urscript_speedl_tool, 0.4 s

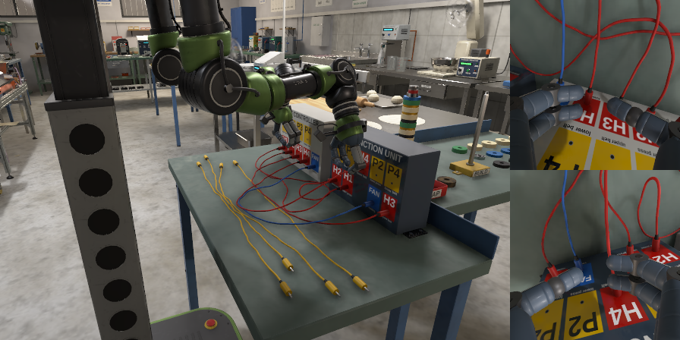R 234 339 832, 10 98 16, -26 -13 96, 24, tips 0 -21 130, 12 20 131, -12 20 131. L 110 372 1138, 23 97 -9, -48 19 86, 24, tips 0 21 130, 12 -20 131, -12 -20 131. Base. Camera 1280, 0 37 93, 100 1 0

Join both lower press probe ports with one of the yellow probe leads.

speedl(in_tool([0.074, -0.143, 0.000, 0.15, -0.09, 0.71]), a=5) # right
rq_move(206) # right
set_thumb([0.000, 0.000, 0.000]) # right
set_index([0.000, 0.000, 0.000]) # right
set_middle([0.000, 0.000, 0.000]) # right
speedl(in_tool([0.071, 0.090, -0.086, -0.05, -0.14, -0.70]), a=5) # left
rq_move(206) # left
set_thumb([0.000, 0.000, 0.000]) # left
set_index([0.000, 0.000, 0.000]) # left
set_middle([0.000, 0.000, 0.000]) # left
set_base([0.000, 0.000, 0.000])
